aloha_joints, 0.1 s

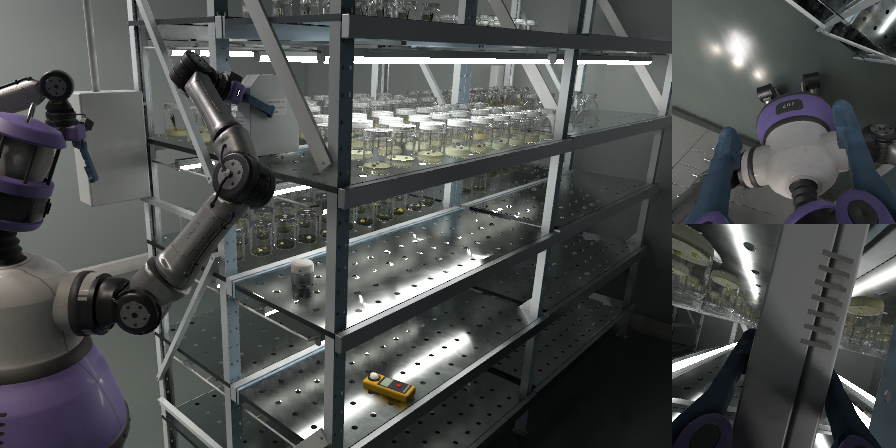R joints -2 138 50 84 -98 98 -125, 415 -457 799, 64 -63 -43, 70 71 0, 53. L joints 155 3 -101 68 153 -108 69, 308 -17 644, 0 0 -100, 0 -100 0, 100. Torso joints 24. Camera -983 -637 934, 96 -1 -29, 0 -100 2
[2.705, 0.056, -1.762, 1.189, 2.679, -1.885, 1.207, 1.00, -0.030, 2.408, 0.872, 1.470, -1.709, 1.704, -2.175, 0.53, 0.024]

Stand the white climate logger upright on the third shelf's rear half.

[2.706, 0.059, -1.761, 1.193, 2.679, -1.884, 1.208, 1.00, -0.026, 2.408, 0.872, 1.473, -1.714, 1.703, -2.173, 0.35, 0.024]
